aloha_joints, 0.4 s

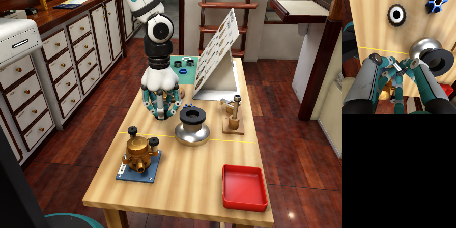R joints -28 45 108 0 27 69, 496 236 101, 0 0 -100, 76 -65 0, 34, tips 0 -27 146, 15 -5 146, 14 19 146, -14 20 146, -13 -4 147. Torso joints 864. Base. Camera 685 -391 529, -20 80 -56, 97 23 -2
[-0.496, 0.777, 1.892, -0.002, 0.473, 1.206, 0.21, 0.000, -0.027, 0.146, 0.015, -0.005, 0.146, 0.014, 0.019, 0.146, -0.014, 0.020, 0.146, -0.013, -0.004, 0.147, 0.864, 0.000, 0.000, 0.000]

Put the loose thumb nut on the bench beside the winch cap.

[-0.572, 0.839, 1.938, 0.007, 0.362, 2.028, 0.12, 0.000, -0.022, 0.144, 0.007, -0.003, 0.142, 0.010, 0.013, 0.143, -0.010, 0.013, 0.144, -0.004, -0.002, 0.142, 0.864, 0.000, 0.000, 0.000]
